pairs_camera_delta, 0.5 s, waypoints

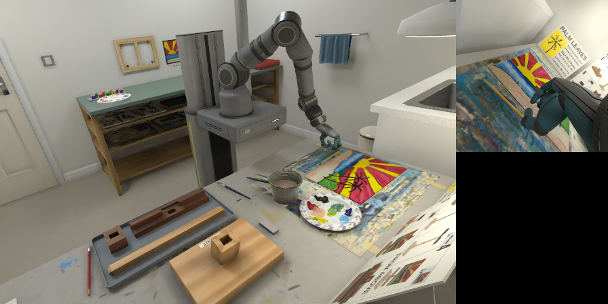R 421 -10 1059, 9 89 45, 65 28 -70, 5, tips 14 27 91, 15 52 91, 5 37 62. Base. Camera 551, -10 -89 -45

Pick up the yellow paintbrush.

position x=+3 y=+40 z=+20 rotation rx=+0.0 ry=+0.0 rz=-0.1 grip=-1 thumb thumb_x=+0 thumb_y=+0 thumb_z=+0 index index_x=+0 index_y=+0 index_z=+0 middle middle_x=+0 middle_y=+0 middle_z=+0 | base forward=+0 left=+0 turn_left=+0.0
